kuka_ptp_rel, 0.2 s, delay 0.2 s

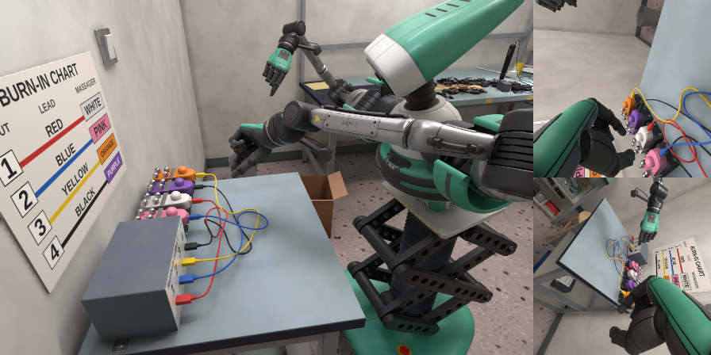R joints 151 104 -83 115 121 -96 -53, 376 -400 242, 40 -14 -90, 34 94 1, 11, tips 15 28 124, 15 66 126, 7 43 74, -10 40 66, -21 39 59. L joints 146 42 -113 114 95 -30 -34, 575 -1 172, 73 -7 -68, 9 100 0, 12, tips 15 -28 124, 15 -66 125, 7 -43 74, -10 -40 66, -21 -39 60. Torso joints 119. Base. Camera 637 606 489, -19 -85 -49, -97 24 -4

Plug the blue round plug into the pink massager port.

R: GRIP(10.6)
L: PTP_REL {A1 0.04, A2 0.03, A3 0.01, A4 0.07, A5 -0.03, A6 -0.02, A7 0.06}
L: GRIP(11.3)
